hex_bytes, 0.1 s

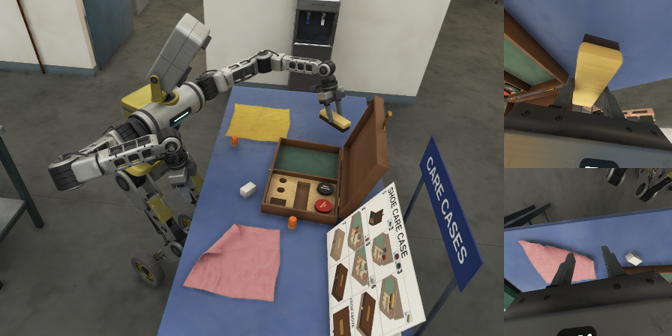R -172 875 865, 19 98 0, 0 0 100, 50. L 389 925 1385, 28 89 -37, 79 0 61, 47. Base. Camera 1037, 2 66 75, 100 -3 0

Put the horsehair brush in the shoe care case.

8008008008008008008C579A75783688E7FC902A9B800800800
